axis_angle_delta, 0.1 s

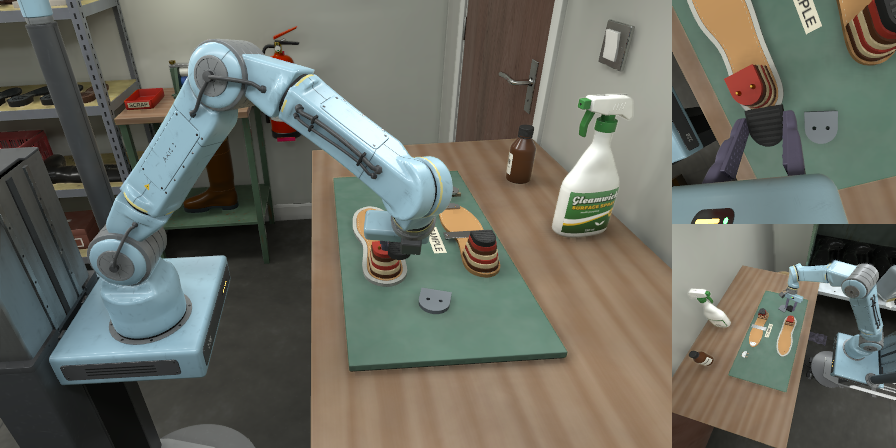R 588 -78 109, 8 50 -86, 98 -21 -3, 40. Base. Camera 456 -762 584, 0 85 -52, 100 -3 -4

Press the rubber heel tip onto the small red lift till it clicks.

position: -1.1 1.6 -0.2; rotation: 0.09 -0.10 0.99 8.1; gripper: 3.2
base: 0.0 0.0 0.0
